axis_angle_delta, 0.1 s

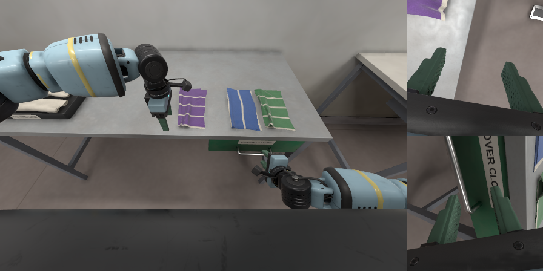R 443 -252 775, 79 0 -61, 61 0 79, 37. L 530 133 914, -1 1 -100, -100 1 1, 69. Base. Head 0 55. Camera 182 0 1309, 57 0 -82, 0 -100 0

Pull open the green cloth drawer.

right position: 1.2 0.0 -3.7; rotation: 0.00 -1.00 0.03 7.0
left position: 0.0 0.0 0.0
head: 0.1 0.0
